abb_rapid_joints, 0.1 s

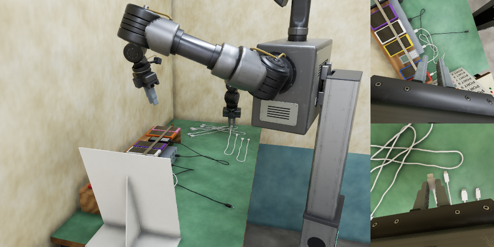R joints 62 53 -87 53 -59 -19 161, 529 -637 76, 9 -30 -95, -96 -29 0, 15. L joints 116 31 -110 96 -69 35 44, 528 185 422, -13 -29 -95, -91 41 0, 20. Torso joints 923. Base. Camera -182 1120 732, 49 -81 -33, -86 -52 0
T_ROB_R: MoveAbsJ [62.3,53.2,-87.2,53.1,-58.8,-18.6,161.0], vmax, fine, tool0;
T_ROB_R: g_MoveTo 14.9;
T_ROB_L: MoveAbsJ [116.1,31.4,-109.6,95.9,-68.7,35.2,44.5], vmax, fine, tool0;
T_ROB_L: g_MoveTo 19.8;
Set_torso [922.6];
Set_base [0.0,0.0,0.0];

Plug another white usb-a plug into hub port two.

T_ROB_R: MoveAbsJ [62.5,53.8,-87.0,57.2,-59.5,-20.2,161.5], vmax, fine, tool0;
T_ROB_R: g_MoveTo 0.0;
